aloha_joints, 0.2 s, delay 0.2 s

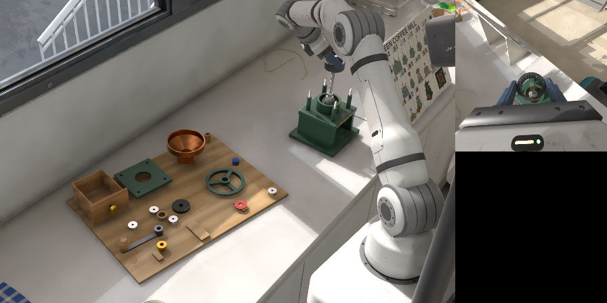R joints 28 46 70 -44 76 -67, 561 -435 289, -38 -56 -74, -82 57 -1, 60. Torso joints 536. Base. Camera -281 953 1233, 52 -57 -64, -73 -69 2
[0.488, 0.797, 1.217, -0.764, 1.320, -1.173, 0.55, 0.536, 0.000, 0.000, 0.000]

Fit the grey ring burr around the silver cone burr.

[0.486, 0.868, 1.277, -0.792, 1.226, -1.076, 0.46, 0.536, 0.000, 0.000, 0.000]
